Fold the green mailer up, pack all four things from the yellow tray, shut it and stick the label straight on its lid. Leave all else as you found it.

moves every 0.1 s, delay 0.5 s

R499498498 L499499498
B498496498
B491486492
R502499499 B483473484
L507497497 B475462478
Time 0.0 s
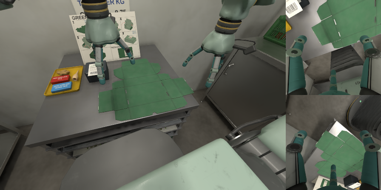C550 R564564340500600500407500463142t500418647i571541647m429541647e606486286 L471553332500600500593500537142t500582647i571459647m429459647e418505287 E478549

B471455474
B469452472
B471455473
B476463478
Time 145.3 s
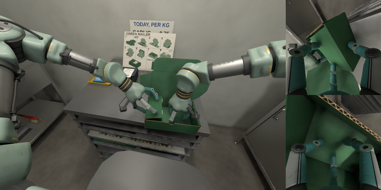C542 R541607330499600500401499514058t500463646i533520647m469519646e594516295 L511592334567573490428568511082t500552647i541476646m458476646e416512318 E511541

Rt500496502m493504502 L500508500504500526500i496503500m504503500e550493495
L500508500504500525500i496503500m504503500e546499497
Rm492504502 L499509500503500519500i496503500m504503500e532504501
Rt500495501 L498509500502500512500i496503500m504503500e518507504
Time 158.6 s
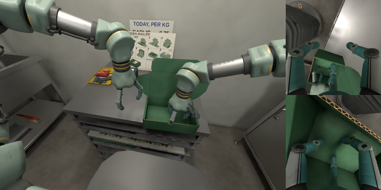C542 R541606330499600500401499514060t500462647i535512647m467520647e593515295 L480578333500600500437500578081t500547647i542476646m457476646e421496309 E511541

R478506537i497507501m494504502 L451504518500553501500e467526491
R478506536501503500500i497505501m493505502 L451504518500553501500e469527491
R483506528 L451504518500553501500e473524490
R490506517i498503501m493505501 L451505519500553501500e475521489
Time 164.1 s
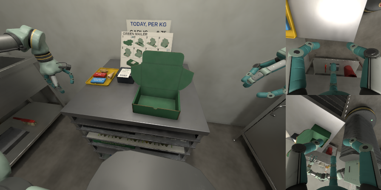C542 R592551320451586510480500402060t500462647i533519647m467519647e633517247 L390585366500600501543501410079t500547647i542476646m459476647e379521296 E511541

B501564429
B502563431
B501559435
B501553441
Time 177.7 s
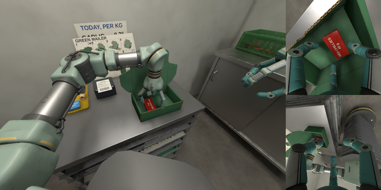C542 R592551320451587510480500402060t500462647i533519647m467519647e634517247 L513594350500600500403500475085t500551646i544475646m457475646e444540332 E511541

L436494465500523500500
L434495468499525500500
L432496474499525501500
L430497481499526501500
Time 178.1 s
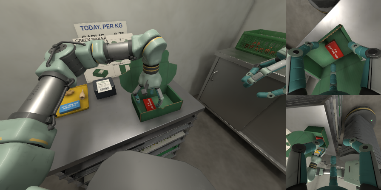C542 R592551320451587510480500402060t500462647i533519647m467519647e634517247 L506584337500600501402500478085t500551646i544475646m457475646e436534331 E511541

L429499493500526501500
L429501504500526500500
L430502514500525500500
L431503520500525500500
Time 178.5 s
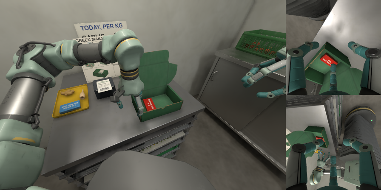C542 R592551320451587510480500402060t500462647i533519647m467519647e634517247 L487582325501600501400501502085t500551646i544475646m457475646e417533326 E511541

L432504523500525501500
L432504524500525501500
L432504524500525501500
L431504524500525501500
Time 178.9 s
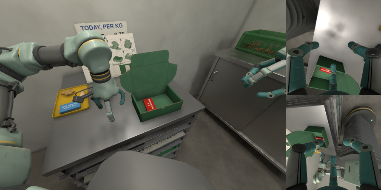C542 R593551320451587510480500402060t500462647i533519647m467519647e634517247 L465581322500600501405500530085t500551646i544475646m457475646e396533315 E511541

L431504524501525501500
L431504524501525501500
L432504524501525501500
L432503524500525501500
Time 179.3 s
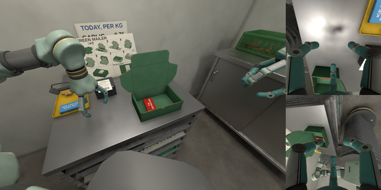C542 R593551320451587510480500402060t500462647i533519647m467519647e634517247 L443583329501600500416501555085t500551646i544475646m457475646e380535300 E511541

L443503519500521501500
L463501512
hold
L495499501501503500500
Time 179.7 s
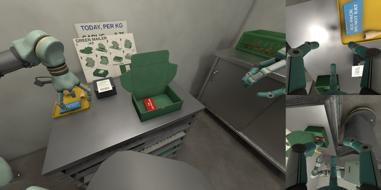C542 R593551320451587510480500402060t500462647i533519647m467519647e635517247 L421584337501600500434500575085t500551646i544475646m457475646e371539289 E511541

hold
hold
hold
hold
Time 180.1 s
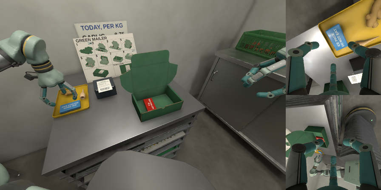C542 R593550320451587510480500402060t500462647i533519647m467519647e635517247 L403586344500600500453501588085t500551646i544475646m457475646e368540284 E511541

hold
L501498499
L502498499
hold
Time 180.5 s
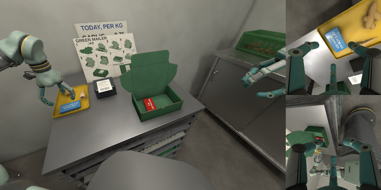C542 R593551320451587510480500402060t500462647i533519647m467519647e635517247 L401586344500600500455500590085t500551646i544475646m457475646e368541284 E511541

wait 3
L501506499t500505500i505497500m495497500
L501513500
L500519500
L500521500m498499500
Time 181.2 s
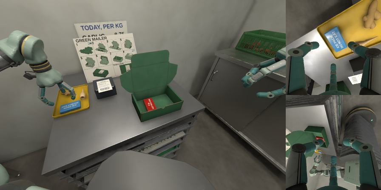C542 R593551320451587510480500402060t500462647i533519647m467519647e635517247 L402586344500600500455500590085t500551646i544475646m457475646e368541284 E511541

L500521501
L501522501
L501525500
L500527500
L497521503e502502504
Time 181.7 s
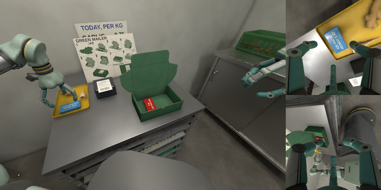C542 R593551320451587510480500402060t500462647i533519647m467519647e635517247 L402589345500600500455500590094t500556646i548472646m453472646e368542284 E511541

L495513507
L496510507
L498511504
L499509501
